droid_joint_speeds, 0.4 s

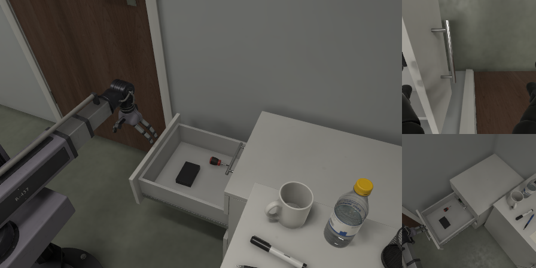R joints -85 70 90 -1 -90 -95, 111 639 481, 2 0 -100, -100 0 -2, 126, tips 18 -93 134, 18 93 134, -18 91 135, -18 -93 134. Torso joints 397. Camera 811 -127 1485, -31 63 -71, 91 41 -4

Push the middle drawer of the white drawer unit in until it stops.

[-0.10, -0.001, -0.002, 0.02, -0.01, 0.11, 0.00, 0.000, 0.000, 0.000, 0.000, 0.000, 0.000, 0.000, 0.000, 0.000, 0.000, 0.000, 0.000, -0.001]
